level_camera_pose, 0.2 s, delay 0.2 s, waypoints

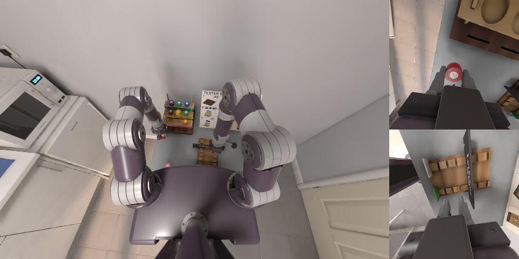R 128 773 295, 0 100 0, 10 0 100, 22. L -231 838 433, 0 100 -1, 100 0 2, 40. Base. Head 0 60. Camera 923, 0 87 50, 100 0 0
R532693324500600500510500600022 L442710358500600499600500502040 B500500500 E500500

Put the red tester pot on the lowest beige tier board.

L448704382500600500600500494035 E497499
